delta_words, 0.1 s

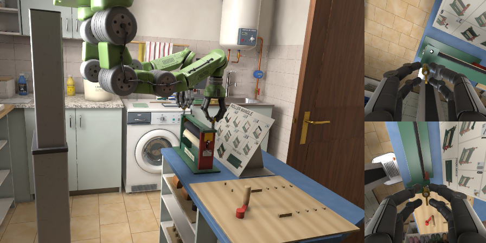R 152 272 1249, 0 100 -2, 99 0 16, 14, tips 18 -15 147, 18 15 146, -18 15 147, -18 -15 147. L 25 271 1523, 0 100 1, 61 1 -79, 15, tips 18 15 147, 18 -16 147, -18 -15 147, -18 16 147. Base. Camera 524, 1 23 97, 100 -6 0

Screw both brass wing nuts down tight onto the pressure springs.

R up 5 away 1 open 1t500500500i500501500m500500500r500500500 L up 5t500500499i500500499m500500500r500501500 B500500500
